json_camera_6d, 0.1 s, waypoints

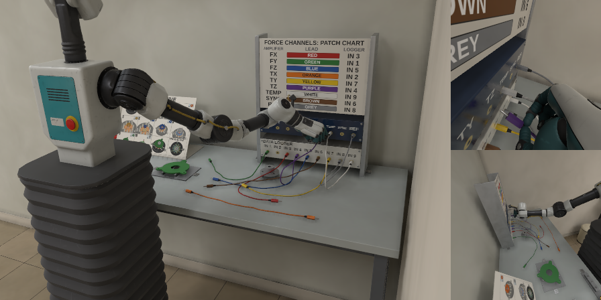R 374 -30 1636, 35 72 60, 87 -1 -49, 0, tips 18 37 106, 19 53 108, 7 45 62, -10 43 56, -22 42 51. Base. Camera 736, -5 -93 -36
{"arm": {"position": [0.374, -0.030, 1.636], "rotation": [0.347, -0.696, 0.629, 0.872, -0.007, -0.489], "gripper": 0.000, "thumb": [0.018, 0.037, 0.106], "index": [0.019, 0.053, 0.108], "middle": [0.007, 0.045, 0.062], "ring": [-0.010, 0.043, 0.056], "little": [-0.022, 0.042, 0.051]}, "base": [0.000, 0.000, 0.000]}

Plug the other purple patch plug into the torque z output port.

{"arm": {"position": [0.374, -0.030, 1.636], "rotation": [0.346, -0.697, 0.628, 0.872, -0.008, -0.490], "gripper": 0.000, "thumb": [0.018, 0.041, 0.105], "index": [0.020, 0.048, 0.106], "middle": [0.007, 0.045, 0.064], "ring": [-0.010, 0.042, 0.056], "little": [-0.022, 0.041, 0.052]}, "base": [0.000, 0.001, 0.000]}
